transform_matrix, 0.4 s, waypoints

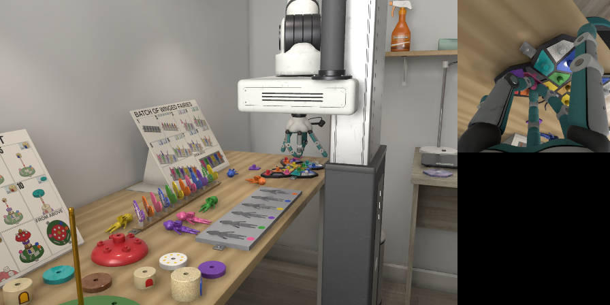R 189 -436 47, 0 0 -100, 27 96 0, 8, tips 0 -12 145, 100 -33 140, 7 10 145, -7 10 145, -93 -30 144. Base. Camera -257 1154 407, 42 -88 -21, -91 -42 -2
matrix: -0.962 0.274 0.003 0.189 0.274 0.962 0.001 -0.436 -0.002 0.002 -1.000 0.047; gripper: 0.008; thumb: 0.000 -0.012 0.145; index: 0.100 -0.033 0.140; middle: 0.007 0.010 0.145; ring: -0.007 0.010 0.145; little: -0.093 -0.030 0.144
base: 0.000 0.000 0.000

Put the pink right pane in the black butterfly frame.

matrix: -0.972 0.237 0.004 0.186 0.236 0.972 -0.004 -0.435 -0.005 -0.003 -1.000 0.033; gripper: 0.000; thumb: 0.000 0.002 0.136; index: 0.099 -0.032 0.140; middle: 0.000 -0.001 0.138; ring: 0.000 -0.001 0.137
